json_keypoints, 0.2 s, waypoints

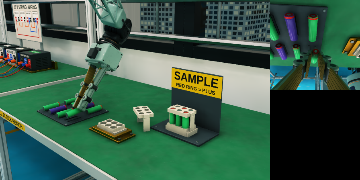R 554 -677 861, -3 61 -79, -99 6 8, 20. Camera -346 -86 1231, 69 -67 -29, -70 -71 -2
{"arm": {"points": [557.4, -750.6, 956.0, 573.9, -678.7, 859.3, 534.5, -676.1, 862.6]}}

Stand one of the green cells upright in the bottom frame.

{"arm": {"points": [552.4, -735.3, 977.7, 559.7, -679.1, 870.5, 526.1, -675.0, 875.9]}}
